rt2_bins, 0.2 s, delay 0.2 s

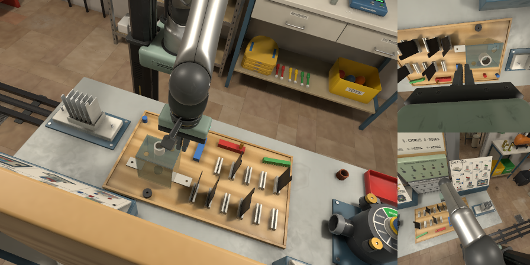R 223 -549 203, 0 4 -100, -100 0 0, 4. Base. Camera 296 -895 757, -7 59 -81, 95 28 13

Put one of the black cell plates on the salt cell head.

0 144 124 115 125 129 128 238 128 128 128
